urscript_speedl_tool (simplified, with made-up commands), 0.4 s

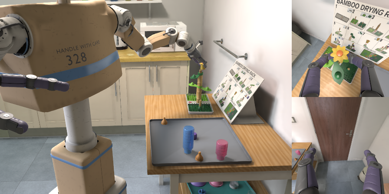R -160 154 359, 95 29 -7, -8 -1 -100, 126, tips 0 -74 146, 0 74 147. L 339 434 1541, 58 74 33, 50 0 -87, 23, tips 0 19 146, 0 -21 146. Base. Camera 713, -1 38 92, 100 2 0

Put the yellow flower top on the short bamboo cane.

right: speedl(in_tool([0.000, 0.000, 0.000, 0.00, 0.00, 0.00]), a=5)
right: rq_move(0)
right: set_thumb([0.000, 0.000, 0.000])
right: set_index([0.000, 0.000, 0.000])
left: speedl(in_tool([0.004, -0.045, 0.007, 0.06, 0.00, -0.09]), a=5)
left: rq_move(238)
left: set_thumb([0.000, 0.000, 0.000])
left: set_index([0.000, 0.000, 0.000])
set_base([0.000, 0.000, 0.000])
